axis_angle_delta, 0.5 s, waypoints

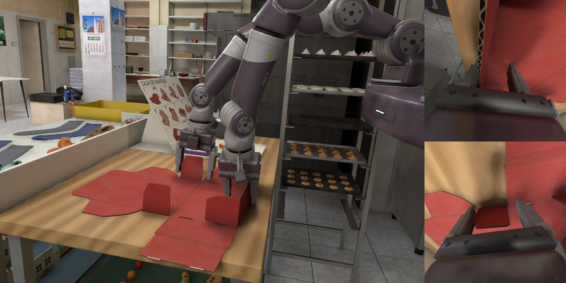R 570 -121 29, 7 -1 -100, -100 5 -7, 88. L 414 -10 20, -4 -33 -94, 100 -1 -4, 55. Base. Camera 326 734 347, 21 -94 -25, -97 -23 4

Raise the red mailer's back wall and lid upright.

right position: -1.9 0.2 3.0; rotation: -0.04 1.00 -0.02 1.6
left position: -0.1 0.0 -0.9; rotation: -0.06 1.00 -0.03 1.4; gripper: 5.6
base: 0.0 0.0 0.0
